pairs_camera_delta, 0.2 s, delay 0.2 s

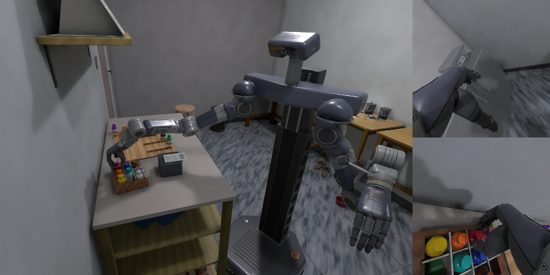R -426 135 1071, -4 89 45, -98 -12 16, 24, tips 15 27 125, 24 64 126, 7 66 126, -10 41 58, -22 41 52. L 428 271 636, -15 95 28, 57 -15 81, 96, tips 15 12 123, 21 -106 124, 4 -106 125, -13 -107 122, -28 -104 102. Base. Camera 680, 3 -90 -44

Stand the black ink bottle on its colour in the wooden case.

R: position x=+16 y=-55 z=+20 rotation rx=+0.1 ry=-4.4 rz=-1.8 grip=+6 thumb thumb_x=+0 thumb_y=-4 thumb_z=+0 index index_x=+0 index_y=+7 index_z=+0 middle middle_x=+0 middle_y=+4 middle_z=+0 ring ring_x=+0 ring_y=-1 ring_z=+6 little little_x=+1 little_y=-1 little_z=+5 | L: position x=+0 y=+0 z=+0 | base forward=+0 left=+0 turn_left=+0.0
